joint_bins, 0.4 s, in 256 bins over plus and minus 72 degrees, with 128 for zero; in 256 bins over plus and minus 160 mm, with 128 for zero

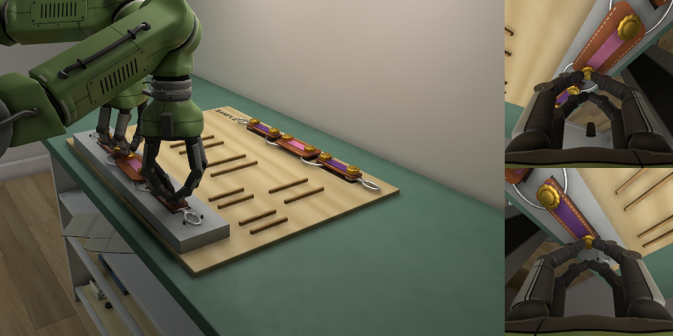R joints -12 -28 23 114 112 152 164, 300 -175 74, -7 -10 -99, 79 -61 1, 9, tips 18 -12 147, 18 13 148, -18 5 145, -18 -6 145. L joints -38 -42 75 62 126 135 -159, 302 48 75, -11 17 -98, -82 -57 0, 8, tips 18 9 147, 18 -15 147, -18 -6 145, -18 5 146. Torso joints 789. Base. Camera -7 -791 442, 54 72 -43, 81 -59 2

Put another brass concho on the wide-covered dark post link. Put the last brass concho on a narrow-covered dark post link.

128 128 128 128 128 129 130 40 128 114 131 128 146 134 128 146 133 128 110 133 128 127 129 128 127 128 126 39 128 144 131 128 113 133 128 111 133 128 147 134 128 128 128 128
